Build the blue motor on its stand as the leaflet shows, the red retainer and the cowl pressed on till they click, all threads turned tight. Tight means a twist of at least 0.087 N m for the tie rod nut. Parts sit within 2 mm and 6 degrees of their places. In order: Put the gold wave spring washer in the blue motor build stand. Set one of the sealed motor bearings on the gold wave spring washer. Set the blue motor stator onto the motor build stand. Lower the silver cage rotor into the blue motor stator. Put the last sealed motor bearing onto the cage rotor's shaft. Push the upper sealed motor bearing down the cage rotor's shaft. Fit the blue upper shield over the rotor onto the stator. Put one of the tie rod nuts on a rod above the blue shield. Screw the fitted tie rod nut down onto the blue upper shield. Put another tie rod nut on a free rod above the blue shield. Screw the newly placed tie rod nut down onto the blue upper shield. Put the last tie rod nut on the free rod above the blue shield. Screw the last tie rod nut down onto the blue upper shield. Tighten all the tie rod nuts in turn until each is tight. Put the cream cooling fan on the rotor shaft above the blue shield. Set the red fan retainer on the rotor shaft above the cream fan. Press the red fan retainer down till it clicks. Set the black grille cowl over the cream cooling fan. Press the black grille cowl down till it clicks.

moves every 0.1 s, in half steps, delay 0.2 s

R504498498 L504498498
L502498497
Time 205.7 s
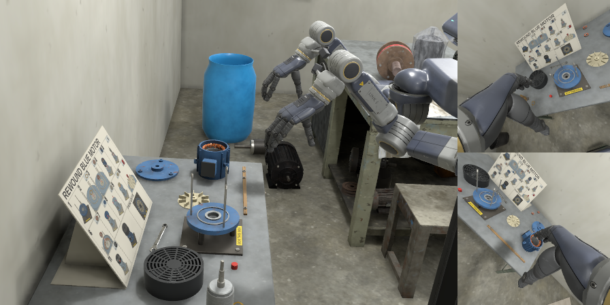C525 R554644666500600500403500477096t515488623i521606624m504606625r487607622l472604602e630644699 L548639561500600500597500523096t515512623i521394624m504394625r487393622l472396602e626640586

L499494495501498503500
L492488490502498508500e489508491
L486480485503498514500e484508488
L479472480504496516500e478512482
L473462475504494521500e470514475
L471456471505494526500e468518472
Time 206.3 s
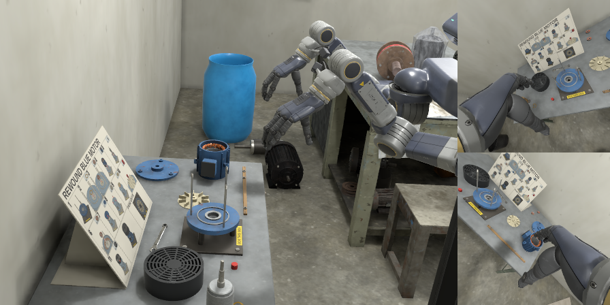C525 R554643666500600500403500477096t515488623i521606624m504606625r487607622l472604602e630644699 L546637560496600501597503524096t515512623i521394624m504394625r487393622l472396602e624641584

L469448470505494531500e466518468
L468440467503496534500e463520461
L468434467503498537500e459522452
L471430471504500540500e457526444
L475426476503502541500e458530438
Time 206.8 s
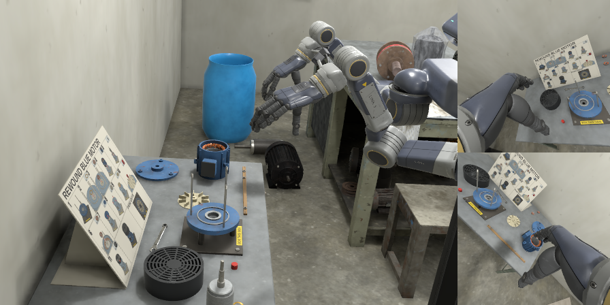C525 R554644666500600500403500477096t515488623i521606624m504606625r487607622l472604602e630644699 L536623552469595503591528530096t515512623i521394624m504394625r487393622l472396602e615645576

L481426484500506542500e459530431
L487430495497510540500e462530424
R503498499 L491440507496516537500e466532417
L495454516497520533500e469530407
L502470524494524529500e476532400
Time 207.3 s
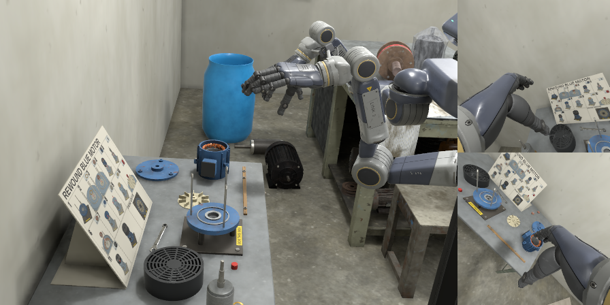C525 R554644666500600500403500477096t515488623i521606624m504606625r487607622l472604602e630644699 L528603547436577506575560526096t515512623i521394624m504394625r487393622l472396602e603652558

L506492529494526522500e484532395
L507512523495526513500e491528390
L509530508492524505500e499522388
L512542488489518498500e507516387
L512550465489512491500e514510387
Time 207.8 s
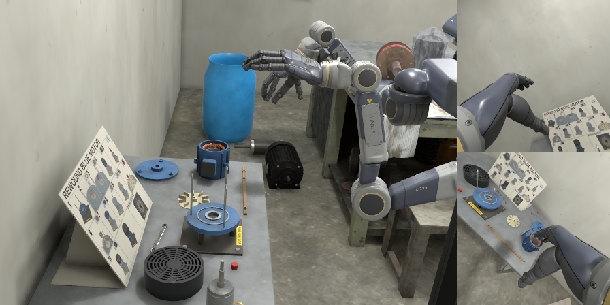C525 R554644666500600500403500477096t515488623i521606624m504606625r487607622l472604602e630644699 L526596554423561516563577509096t515512623i521394624m504394625r487393622l472396602e598660530

L512554442488504488500e522504390
L514556427488498486500e530500392
L517560417488494481500e537498399
L520564412487492478500e545494401
L525570412486492477500e552490405
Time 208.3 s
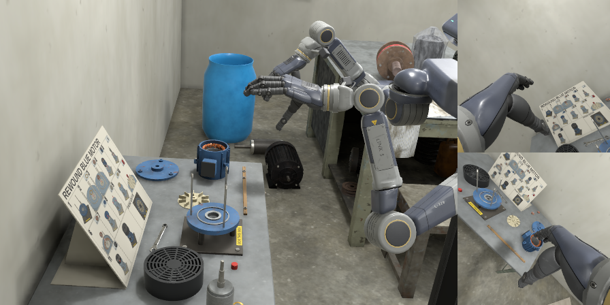C525 R554644666500600500403500477096t515488623i521606624m504606625r487607622l472604602e630644699 L529610546428567517568574494096t515512623i521394624m504394625r487393622l472396602e603663499

L532572412488492474500e560494412
L538574413490490473500e564492420
L543576416493490473500e569492427
L547576421496490472500e570492437
L552574424496490472500e570490446
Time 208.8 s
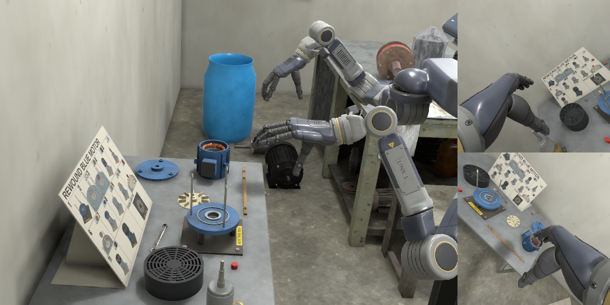C525 R554643666500600500403500477096t515488623i521606624m504606625r487607622l472604602e631644699 L537632520446584502584554493096t515512623i521394624m504394625r487393622l472396602e618661474

L555570428498490473500e570492453
L557566436500490472500e569492459
L560564443500490472500e566492467
L560558450501490475500e563492472
L556552457504490477500e557494478
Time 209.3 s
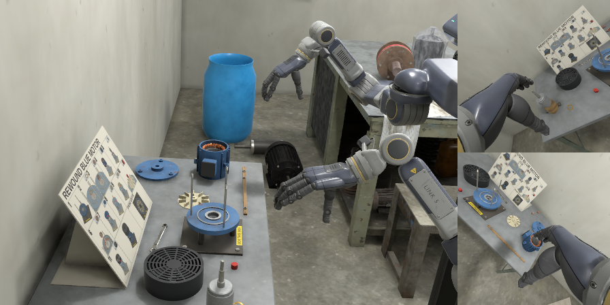C525 R554644666500600500403500477096t515488623i521606624m504606625r487607622l472604602e630644699 L550651501467594496594533499096t515512623i521394624m504394625r487393622l472396602e638660460

L552546464505492480500e551494484
L551540470504494481500e547494488
L545534476503494483500e541496490
L539528481504494486500e532496493
L533522485504496489500e525496497
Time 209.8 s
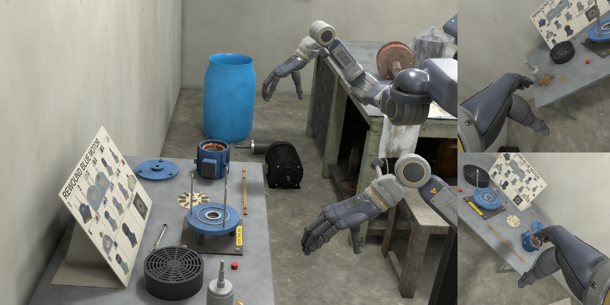C525 R554643666500600500403500477096t515488623i521606624m504606625r487607622l472604602e630644699 L568667488490599497599510509096t515512623i521394624m504394625r487393622l472396602e655659454

L525516489502496492500e520498498
L516508493500498496500e510500499
L508504498e503498499
hold
hold
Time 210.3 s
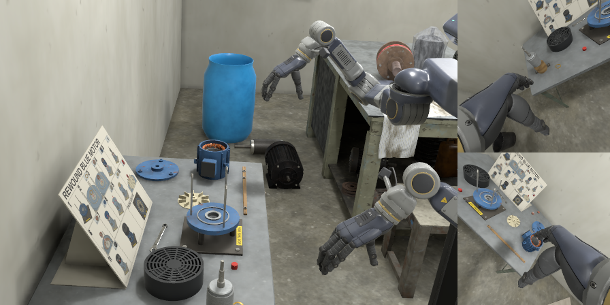C525 R554643666500600500403500477096t515488623i521606624m504606625r487607622l472604602e630644699 L576673485500600500599500513096t515512623i521394624m504394625r487393622l472396602e662659453

hold
hold
L503498499
L504498498
hold
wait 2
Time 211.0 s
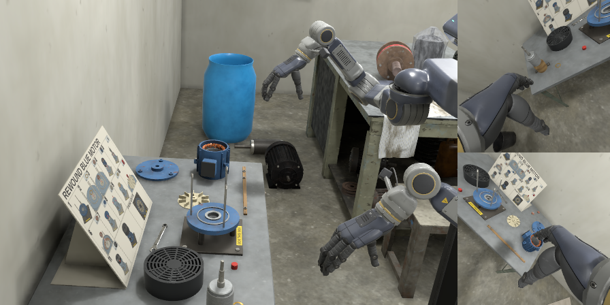C525 R554643666500600500403500477096t515488623i521606624m504606625r487607622l472604602e630644699 L576673484500600499599500513096t515512623i521394624m504394625r487393622l472396602e662658453

R503496499 L502496501
R503486499e498488499 L502486501e498486499
R503472499e500472500 L503472499e500470500
R502458501e498460499 L503458499e498460499
R503448499e496454500 L504450500e494454499
R503452499e496456500 L503454499e496458500
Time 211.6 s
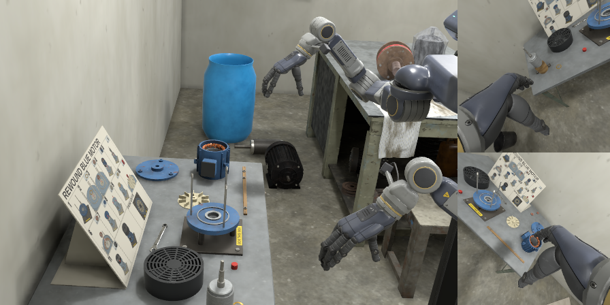C525 R554640666500600500403500477096t515488623i521606624m504606625r487607622l472604602e630641699 L576670484500600499599500513096t515512623i521394624m504394625r487393622l472396602e662655453

R503460499e498460499 L501460498e497460501
R503460499e500460500 L503458499e497460501
R503460499e500460500 L503458499e497460501
R502462501e500462500 L502462501e499462502
R502460501e498460499 L502460501e500460500
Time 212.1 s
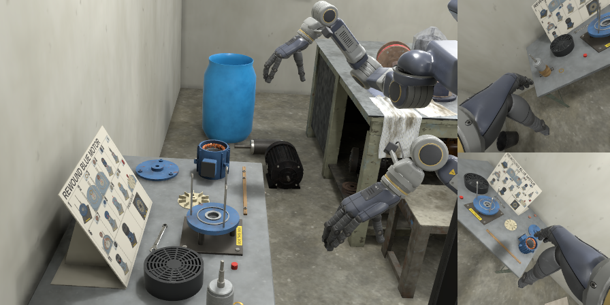C525 R554628666500600500403500477096t515488623i521606624m504606625r487607622l472604602e630629699 L576657484500600499599500513096t515512623i521394624m504394625r487393622l472396602e662643452

R503458499e498458499 L503458499e498458499
R503462499e498462499 L503462499e500462500
R503470499e503468499 L503470499e503466502
R503480499e503478499 L503482499e503476502
hold
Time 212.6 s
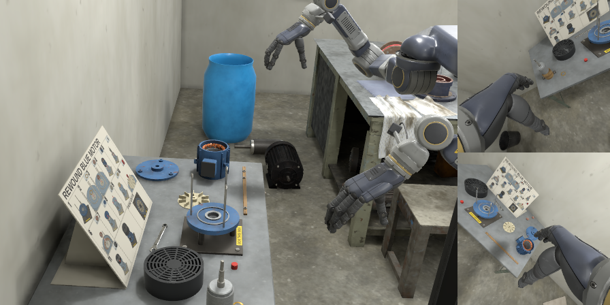C525 R554617666500600500403500477096t515488623i521606624m504606625r487607622l472604602e630618699 L576646485500600499599500513096t515512623i521394624m504394625r487393622l472396602e662632453

hold
hold
hold
R503498499
B502499501
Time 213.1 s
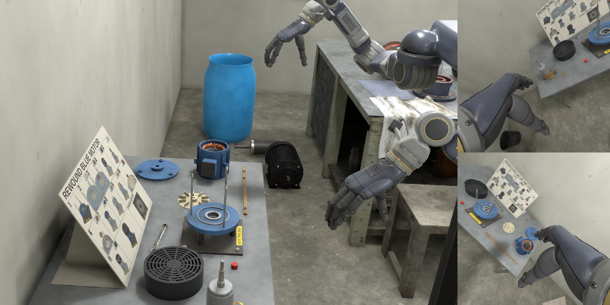C525 R554615666500600500403500477096t515488623i521606624m504606625r487607622l472604602e630615699 L576644484500600499599500513096t515512623i521394624m504394625r487393622l472396602e662629453

B508498503
B518495507
B529492511
L491502499501500498500 B538489514
B545487517
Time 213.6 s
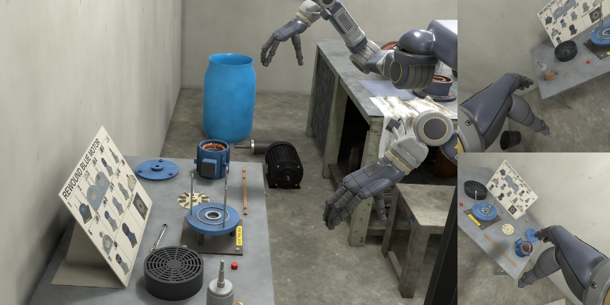C525 R549614664500600500403500476096t515488623i521606624m504606625r487607622l472604602e625615699 L573644483499600499599501514096t515512623i521394624m504394625r487393622l472396602e660629453

B550486519
B553485520
B555485521
B554485521
B551486520
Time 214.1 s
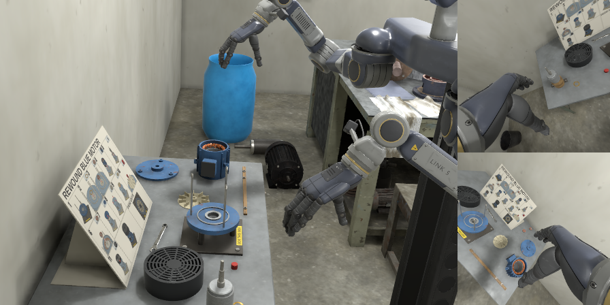C525 R514615656500600500405500469096t515488623i521606624m504606625r487607622l472604602e591615696 L551644477500600500598500521096t515512623i521394624m504394625r487393622l472396602e642629453

B547487518
B541489516
B533491513
B524493509
B514496505
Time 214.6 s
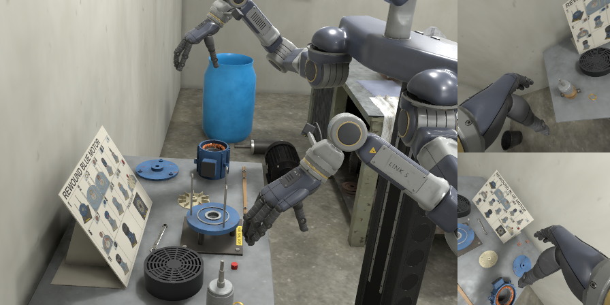C525 R484615646500600500407500463096t515488623i521606624m504606625r487607622l472604602e555615690 L532644470501600500596499527096t515512623i521394624m504394625r487393622l472396602e623629451

B505498502
hold
hold
hold
hold
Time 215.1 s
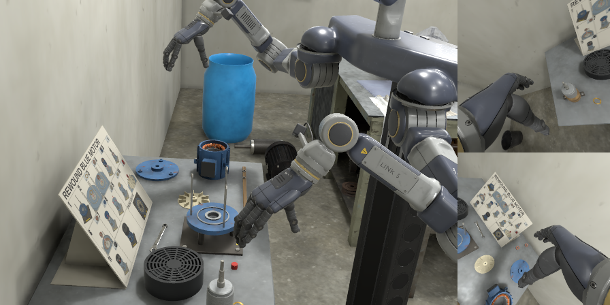C525 R477615643500600500408500461096t515488623i521606624m504606625r487607622l472604602e546615688 L528644468500600500596500529096t515512623i521394624m504394625r487393622l472396602e619629451

hold
hold
hold
L506498501
hold
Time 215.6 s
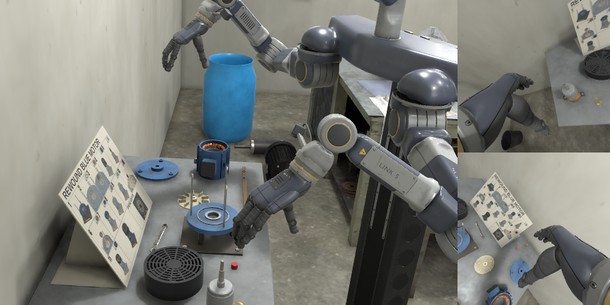C525 R476615642500600500408500461096t515488623i521606624m504606625r487607622l472604602e545615688 L528644467501600500596499529096t515512623i521394624m504394625r487393622l472396602e618629451

hold
Li499500500m500510500r500504501
Li497500500m500534493r500524499l501512505
Li495500500m501555471r501558481l504543504
Li495500500m502550457r502560455l507563481
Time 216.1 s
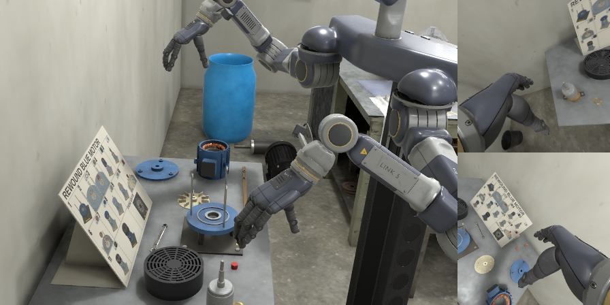C525 R476615643500600500408500461096t515488623i521606624m504606625r487607622l472604602e545615688 L528644467500600500596500529096t515512623i521394624m504399625r488395622l472396602e618629451

Lm502528461r503540449l506551455
Ll503523457
Lm500502492l500502476
Lm500501494l500500494
Lr500499496l500500496
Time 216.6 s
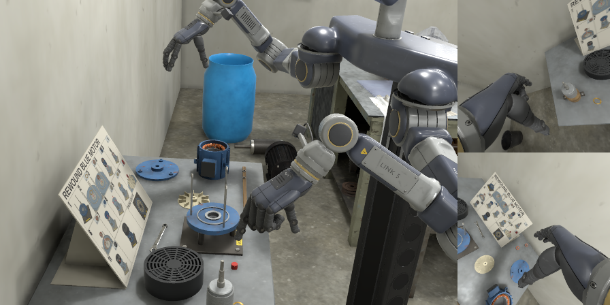C525 R476615643500600500408500461096t515488623i521606624m504606625r487607622l472604602e545615688 L528644468500600500596500529072t515512623i515395624m506456580r490460572l479462568e618629451

hold
Lr500500498l501500498
Lr500500499l501500499
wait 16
L501516514t500495502i500511502
L500536531t500488501i500517498
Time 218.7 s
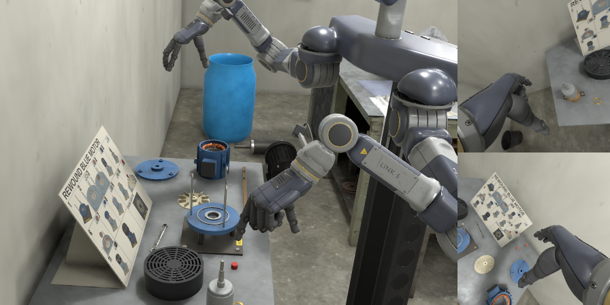C525 R476615643500600500408500461096t515488623i521606624m504606625r487607622l472604602e545615688 L528644468500600500596500529072t515512623i515395624m506457574r490460566l479461560e618629451

L500554547498498499500t500489501i500516497
L498566557497494501500t500489500i500512489
L498574562497492501500t500491495i501512485e485538517
L498576562498492499500t500488488i501511487e481536516
L498578562498494499500t500488483i500503492e478540522
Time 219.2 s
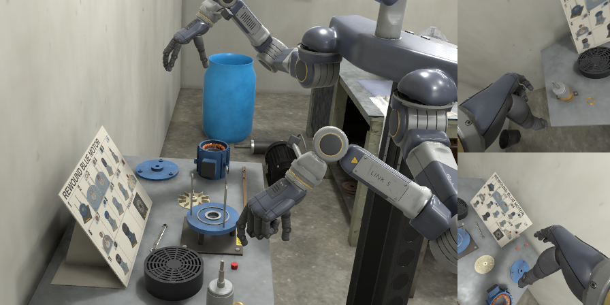C525 R476615643500600500408500461096t515488623i521606624m504606625r487607622l472604602e545615688 L527656477501600499595500531050t515500624i515414620m506457574r490460566l479461560e617636453

L499580560497494501500t500490486i500502498e480544525
L498584555497494501500t500496497i501504499e483544529
L495586551498494499500t500489501i502513497m500500497r500500498l500499498e482542531
L491588546498494499500t500499500i500501500m500499500r499500500l500499500e482540531
L488590539497494501500t501491495i501506498m500500498r500500499l500500499
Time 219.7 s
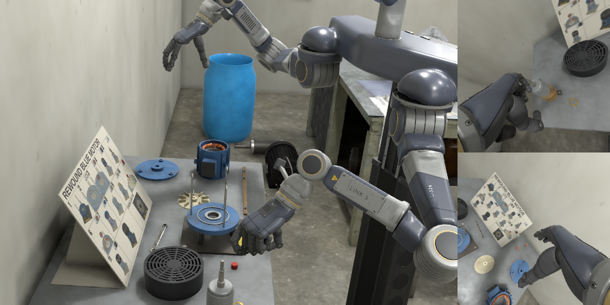C525 R476615643500600500408500461096t515488623i521606624m504606625r487607622l472604602e545615688 L526678493501600497593500537028t516484608i516425607m506457574r490460566l479461560e612648460

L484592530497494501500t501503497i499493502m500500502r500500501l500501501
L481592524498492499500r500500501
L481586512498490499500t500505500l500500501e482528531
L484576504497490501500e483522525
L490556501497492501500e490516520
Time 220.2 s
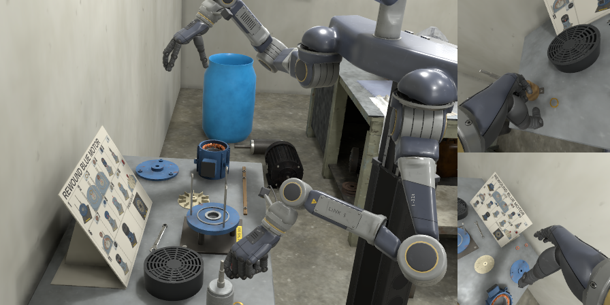C525 R476615643500600500408500461096t515488623i521606624m504606625r487607622l472604602e545615688 L522703503503600495590500543023t517479607i517427607m506457574r490460565l479461559e607659469

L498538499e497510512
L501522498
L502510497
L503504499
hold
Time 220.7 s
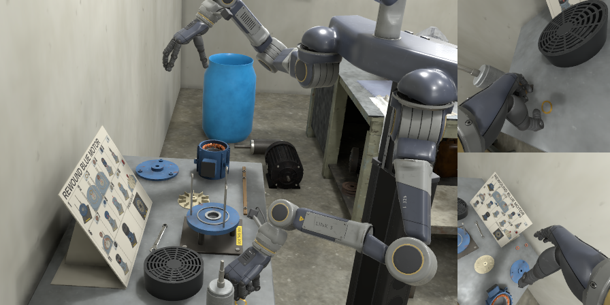C525 R476615643500600500408500461096t515488623i521606624m504606625r487607622l472604602e545615688 L519717504503600493588500548026t516482606i516425608m506457574r490460566l478461560e605663474

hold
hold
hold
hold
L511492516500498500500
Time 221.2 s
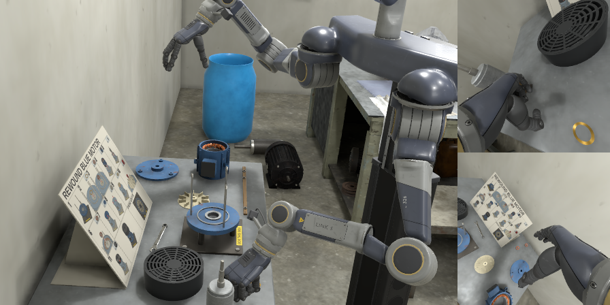C525 R476615643500600500408500461096t515488623i521606624m504606625r487607622l472604602e545615688 L519718504503600493588500548026t516482606i516425608m506457574r490460566l478461560e605663474

L522484537
L533478557
L539476567
L541486569502500501500
L538498558e495512520
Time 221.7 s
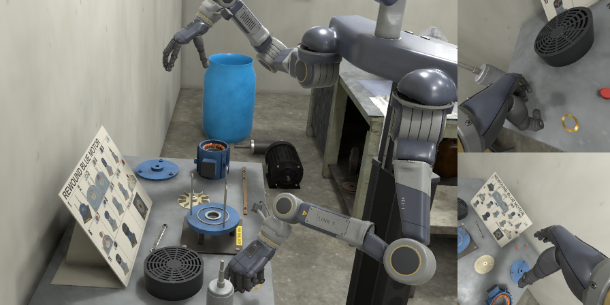C525 R476615643500600500408500461096t515488623i521606624m504606625r487607622l472604602e545615688 L522716510503600494587500549026t516482606i516425608m506457574r490460566l478461560e605665476

L523514535
L509524512
L503522499
L502512497
hold
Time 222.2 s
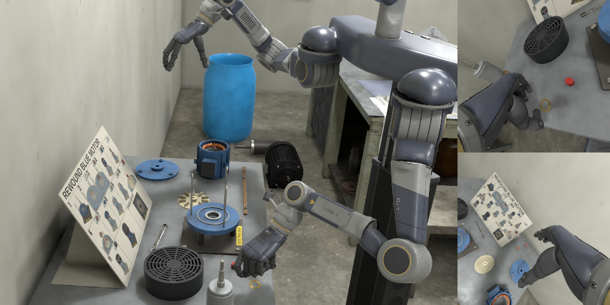C525 R476615643500600500408500461096t515488623i521606624m504606625r487607622l472604602e545615688 L530716524503600494587501549026t516482606i516425608m506456574r490460566l478461560e605668481

hold
hold
L503514507
L506528510
L506530510
